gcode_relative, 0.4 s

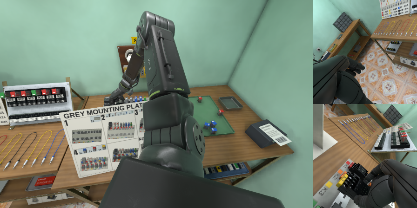R 423 -527 908, 0 1 -100, 93 37 0, 13, tips 13 22 104, 13 57 105, 6 38 52, -9 36 47, -18 35 43. L 507 257 1161, 0 0 -100, -100 0 0, 81, tips 13 10 103, 18 -89 104, 3 -90 105, -11 -90 102, -24 -88 86. Base. Head -75 43. Camera 75 -81 1404, 19 -71 -68, -97 -26 0

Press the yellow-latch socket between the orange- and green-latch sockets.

T1 G91 G1 X0.1 Y0.0 Z-31.2 A-0.3 B0.2 C0.1 S0.6
T2 G91 G1 X0.0 Y-0.3 Z0.1
